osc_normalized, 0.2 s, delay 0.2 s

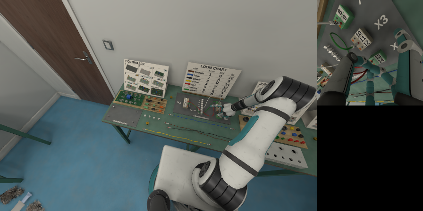R 609 -177 908, 16 27 -95, -98 12 -13, 1, tips 0 -8 132, 88 -29 145, 5 4 130, -6 9 135, -89 -29 145. Base. Camera 11 203 1761, 53 14 -83, 25 -97 0

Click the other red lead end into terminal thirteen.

[-0.001, -0.007, 0.001, 0.000, 0.000, 0.000, 1.00, 0.000, 0.000, 0.000, 0.000, 0.000, 0.000, 0.000, 0.000, 0.000, 0.000, 0.000, 0.000, 0.000, 0.000, 0.000, 0.000, 0.000, 0.000]
